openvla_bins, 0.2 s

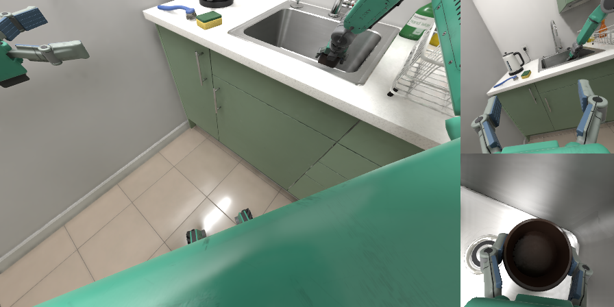R 454 -436 701, 32 -14 94, 88 41 -24, 92. L -297 -218 272, 61 -64 46, 78 60 -20, 116. Base. Camera 1199, 0 -51 -86

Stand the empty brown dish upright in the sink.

129 131 136 128 128 128 182 128 128 128 128 128 128 255 128 128 128
